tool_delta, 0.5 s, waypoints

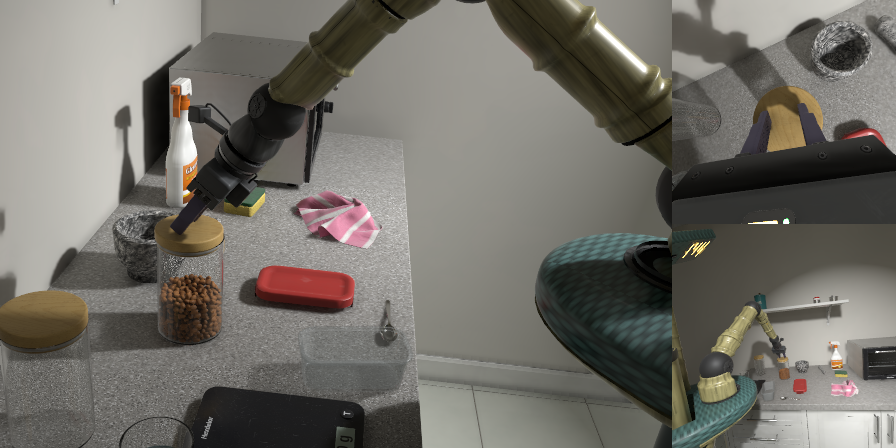R -176 460 952, -55 82 15, 25 0 97, 39. Camera 654, 4 43 90, 100 -9 0

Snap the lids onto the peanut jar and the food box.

R512501483499497499500
